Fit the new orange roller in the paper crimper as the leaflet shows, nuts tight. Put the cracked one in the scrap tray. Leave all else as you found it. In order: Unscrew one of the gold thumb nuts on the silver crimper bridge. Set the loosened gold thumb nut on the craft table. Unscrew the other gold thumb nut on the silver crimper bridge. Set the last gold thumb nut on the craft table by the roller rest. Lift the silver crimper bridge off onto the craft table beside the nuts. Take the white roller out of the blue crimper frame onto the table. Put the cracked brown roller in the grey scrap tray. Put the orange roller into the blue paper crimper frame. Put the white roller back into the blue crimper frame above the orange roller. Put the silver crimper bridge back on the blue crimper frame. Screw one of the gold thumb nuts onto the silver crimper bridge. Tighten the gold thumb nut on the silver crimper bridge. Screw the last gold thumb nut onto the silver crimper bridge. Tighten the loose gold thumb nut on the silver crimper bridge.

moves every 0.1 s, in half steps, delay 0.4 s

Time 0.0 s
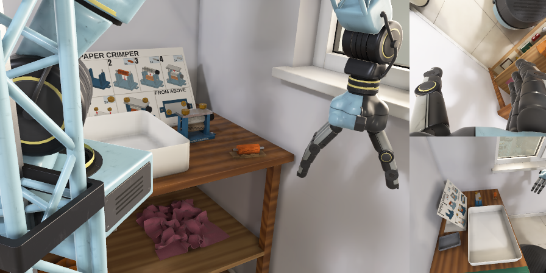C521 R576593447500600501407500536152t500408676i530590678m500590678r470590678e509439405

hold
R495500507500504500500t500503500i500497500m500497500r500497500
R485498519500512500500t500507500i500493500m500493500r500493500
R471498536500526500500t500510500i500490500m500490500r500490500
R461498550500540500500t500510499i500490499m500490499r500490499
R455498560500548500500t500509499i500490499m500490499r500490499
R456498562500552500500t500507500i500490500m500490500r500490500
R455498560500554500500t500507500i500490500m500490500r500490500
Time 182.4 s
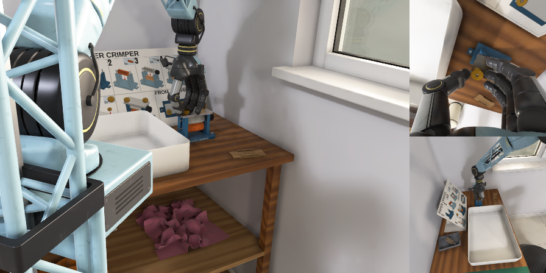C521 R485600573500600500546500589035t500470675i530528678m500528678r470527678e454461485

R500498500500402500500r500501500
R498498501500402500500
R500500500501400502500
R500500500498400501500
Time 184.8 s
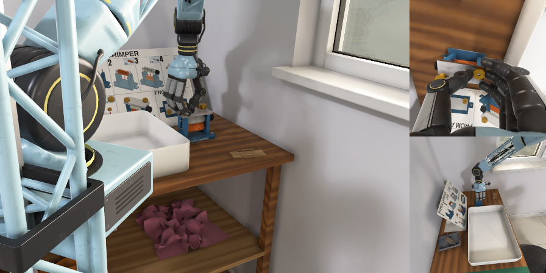C521 R485600573500600500412500452022t500479675i530513675m500525678r470513675e486465477

R496500500500602500500t500507498i500503501m500493498r500503501
R496500500500602500500t500505499i500503501m500494499r500503501
R496500500499600498500t500504499i500503501r500503501
R496500502499600498500
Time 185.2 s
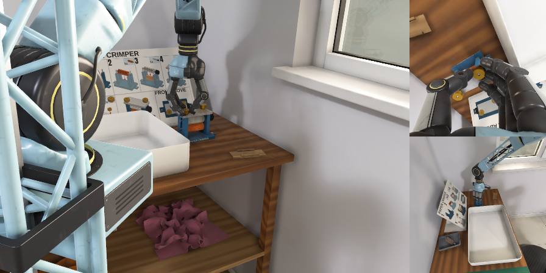C521 R485600572500600500403500523023t500478675i530513676m500524678r470514676e478463479

R496500502500602500500t500504498i500502500r500502500
R496502502502602499500m500496498
R496502502501602497500r500501500
R495500503500602500500t500508498i500499500m500495499r500499500
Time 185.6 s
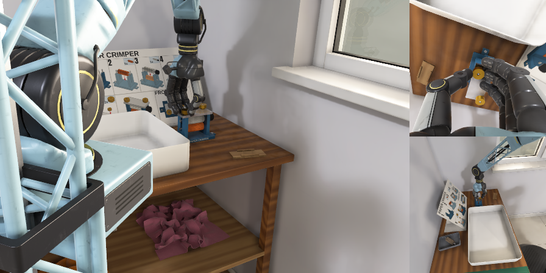C521 R485600572500600500442500582024t500477676i530517677m500524678r470517677e469461481

R496500502500602500500t500512496i500497499m500493498r500497499
R497500504500600500500t500515495i500495499m500491498r500495499
R496500505499600498500
R498500505501602497500t500513496i500498500r500498500
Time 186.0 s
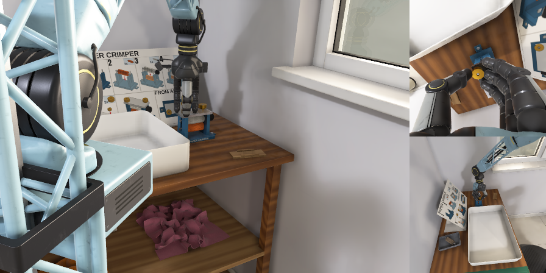C521 R485600572500600500512500599024t500476676i530518677m500523678r470518677e460461484

R498500505502602499500t500510497i500501500m500493498r500501500
R500500504502602499500t500508497i500502500m500494498r500503500
R501502506500602500500t500505499i500503501m500495499r500504501
R501502506499602498500i500503501
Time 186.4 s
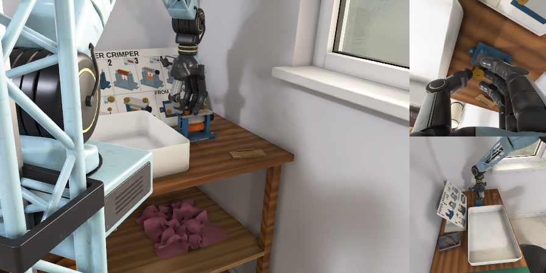C521 R484600572500600499575501566022t500477675i530513676m500523678r470513676e451462486

R502502504499602498500e449518515
R501502502499602498500t500506498
R503502501501602497500t500504498i500502500m500497499r500501500
R503502501501600497500t500503499
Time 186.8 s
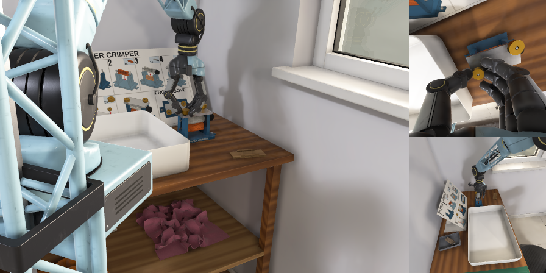C521 R484600573499600500600501499023t500477676i530516677m500523678r470517677e442464488

R502502499499598498500t500504499m500496499
R503502501500590500500t500502499i500500501m500498499
R503502501500578500500t500501500i500499500m500500501
R500502500499556498500t500499500m500501500
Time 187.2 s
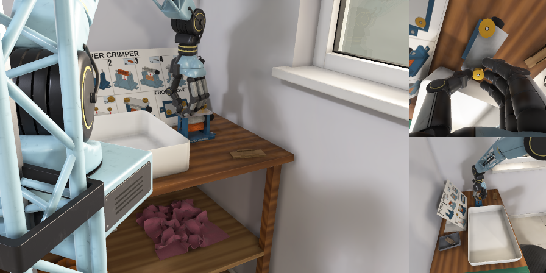C521 R484600573500600500573500432023t500477676i530518677m500524678r470518677e432467491

R500502500499530498500i500501500r500501500
R500502500500496500500t500498500m500501500
R502502499500458500500i500502500m500501500r500502500
R502502499500428500500t500494500i500506500m500505500r500506500
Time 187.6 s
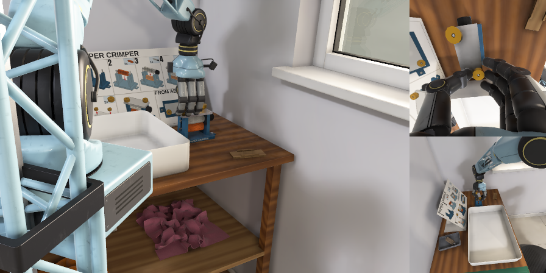C521 R485600573500600500527500404025t500477676i530518677m500525679r470518677e426470493

R499502498500412500500t500491500i500508500r500508500
R499502498498406501500t500491501i500508501m500502500r500507501
R497500499498402501500t500492501m500500499r500505501e534488491
R498502501500402500500
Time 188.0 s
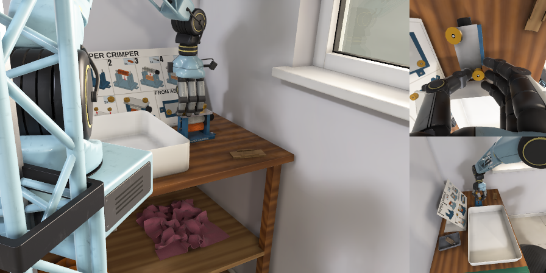C521 R485600573500600500548500412029t500475675i530520677m500527679r470521677e429469492

R500502500501402502500
R499502498501402502500
R500502500500402500500t500504499i500498500m500498500r500499500
R497500499498400501500t500510498i500496499m500496499r500496499
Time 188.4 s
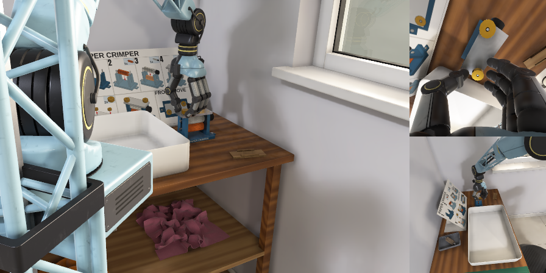C521 R485600573500600500593500464038t500467676i530528678m500529678r470528678e437466490

R500500500498400501500t500515496i500493498m500493498r500494498
R502500499499400503500t500500501i500502500m500501500r500502500
R502500499501398502500i500504501
R503498501501398502500t500494502
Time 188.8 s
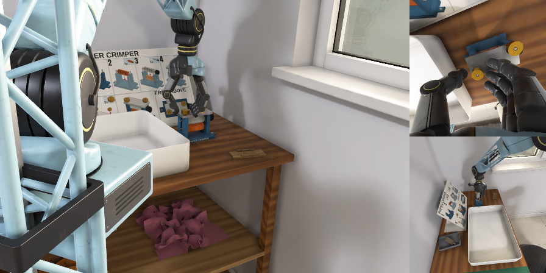C521 R484600573501600500594499535035t500469675i530527678m500527678r470527678e445463487

R500500500498398501500m500502501
R500500500500400500500t500499500
R499500498501400502500
R501500497498398501500
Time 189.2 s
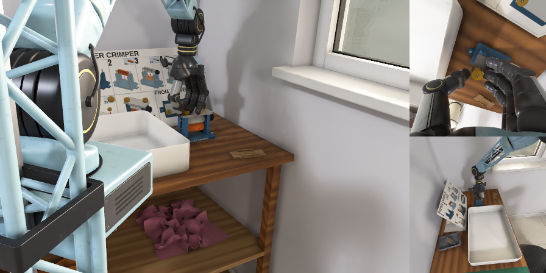C521 R484600573500600500545500589034t500470676i530528678m500528677r470528678e455461485

R500500500498398501500
R498500501500400500500
R502500499501400502500
R500500500501398502500
